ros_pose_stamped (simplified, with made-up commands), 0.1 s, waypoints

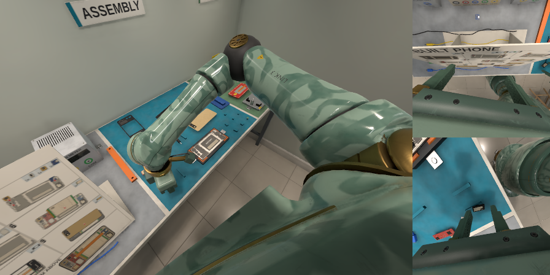R 364 -35 860, 0 0 -100, -100 10 0, 41. L 361 347 1099, 1 0 -100, 0 -100 0, 110. Base. Camera 145 -42 1329, 52 -35 -78, -55 -83 0
right_pose: {position: {x: 0.3636, y: -0.0353, z: 0.8598}, orientation: {x: -0.671, y: 0.741, z: 0.000, w: 0.003}}
right_gripper: {position: 0.0408}
left_pose: {position: {x: 0.3606, y: 0.3468, z: 1.0989}, orientation: {x: -1.000, y: 0.000, z: -0.004, w: 0.000}}
left_gripper: {position: 0.1100}
base: {forward: 0.0000, left: 0.0000, turn_left: 0.000}

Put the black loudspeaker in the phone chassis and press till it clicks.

right_pose: {position: {x: 0.3638, y: -0.0352, z: 0.8584}, orientation: {x: -0.673, y: 0.740, z: 0.000, w: 0.006}}
left_pose: {position: {x: 0.3605, y: 0.3467, z: 1.0989}, orientation: {x: -1.000, y: 0.000, z: 0.000, w: 0.000}}
